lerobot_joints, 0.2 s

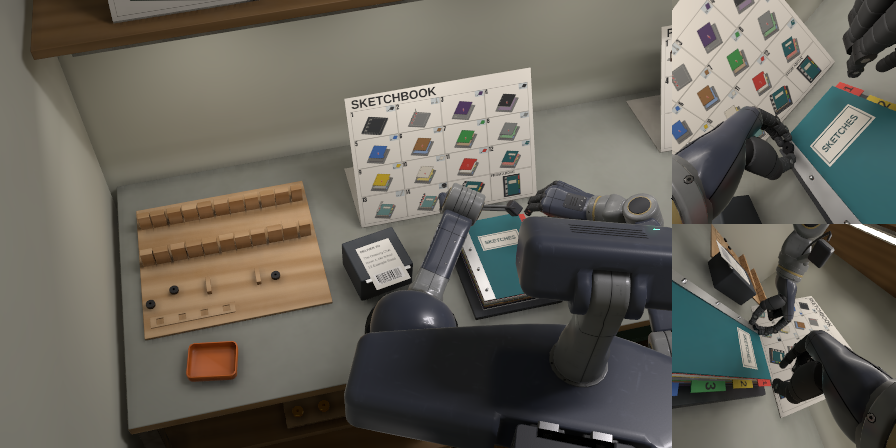R joints 2 49 -19 42 78 -61 -98, 659 27 97, 38 41 -83, 4 89 45, 9, tips 15 30 124, 15 64 126, 6 44 74, -10 40 66, -21 39 60. L joints 10 35 -22 74 1 -72 21, 626 178 60, 0 -1 -100, -99 -14 0, 18, tips 16 -31 124, 24 -64 125, 6 -64 125, -10 -42 56, -22 -42 51. Torso joints 601. Base. Camera -494 141 1422, 61 18 -77, 23 -97 -4
{"right_j1.pos": 1.8, "right_j2.pos": 48.6, "right_j3.pos": -19.0, "right_j4.pos": 42.0, "right_j5.pos": 78.3, "right_j6.pos": -60.7, "right_j7.pos": -98.2, "right_grip.pos": 10, "right_thumb_x.pos": 14.9, "right_thumb_y.pos": 29.6, "right_thumb_z.pos": 124.2, "right_index_x.pos": 15.2, "right_index_y.pos": 63.6, "right_index_z.pos": 125.5, "right_middle_x.pos": 6.4, "right_middle_y.pos": 43.8, "right_middle_z.pos": 74.1, "right_ring_x.pos": -9.6, "right_ring_y.pos": 40.0, "right_ring_z.pos": 66.2, "right_little_x.pos": -21.3, "right_little_y.pos": 39.3, "right_little_z.pos": 59.6, "left_j1.pos": 9.6, "left_j2.pos": 35.2, "left_j3.pos": -22.1, "left_j4.pos": 73.7, "left_j5.pos": 0.5, "left_j6.pos": -71.5, "left_j7.pos": 20.9, "left_grip.pos": 19, "left_thumb_x.pos": 16.0, "left_thumb_y.pos": -30.9, "left_thumb_z.pos": 123.6, "left_index_x.pos": 23.9, "left_index_y.pos": -64.4, "left_index_z.pos": 124.9, "left_middle_x.pos": 6.3, "left_middle_y.pos": -63.5, "left_middle_z.pos": 124.5, "left_ring_x.pos": -9.8, "left_ring_y.pos": -41.6, "left_ring_z.pos": 56.3, "left_little_x.pos": -21.9, "left_little_y.pos": -41.5, "left_little_z.pos": 51.2, "t1.pos": 600.8, "forward.pos": 0.0, "left.pos": 0.0, "turn_left.pos": 0.0}

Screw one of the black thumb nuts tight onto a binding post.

{"right_j1.pos": 1.7, "right_j2.pos": 48.7, "right_j3.pos": -18.9, "right_j4.pos": 41.8, "right_j5.pos": 78.3, "right_j6.pos": -60.6, "right_j7.pos": -98.3, "right_grip.pos": 9, "right_thumb_x.pos": 14.9, "right_thumb_y.pos": 29.9, "right_thumb_z.pos": 124.2, "right_index_x.pos": 15.5, "right_index_y.pos": 63.7, "right_index_z.pos": 125.7, "right_middle_x.pos": 6.4, "right_middle_y.pos": 43.7, "right_middle_z.pos": 74.1, "right_ring_x.pos": -9.6, "right_ring_y.pos": 40.0, "right_ring_z.pos": 65.8, "right_little_x.pos": -21.1, "right_little_y.pos": 39.3, "right_little_z.pos": 59.7, "left_j1.pos": 2.4, "left_j2.pos": 38.6, "left_j3.pos": -22.2, "left_j4.pos": 68.4, "left_j5.pos": -14.4, "left_j6.pos": -80.7, "left_j7.pos": 50.2, "left_grip.pos": 18, "left_thumb_x.pos": 16.3, "left_thumb_y.pos": -31.8, "left_thumb_z.pos": 123.4, "left_index_x.pos": 23.9, "left_index_y.pos": -64.5, "left_index_z.pos": 124.9, "left_middle_x.pos": 6.2, "left_middle_y.pos": -62.8, "left_middle_z.pos": 124.4, "left_ring_x.pos": -10.0, "left_ring_y.pos": -41.4, "left_ring_z.pos": 56.2, "left_little_x.pos": -21.5, "left_little_y.pos": -41.5, "left_little_z.pos": 51.2, "t1.pos": 601.3, "forward.pos": -0.1, "left.pos": 0.1, "turn_left.pos": 0.0}
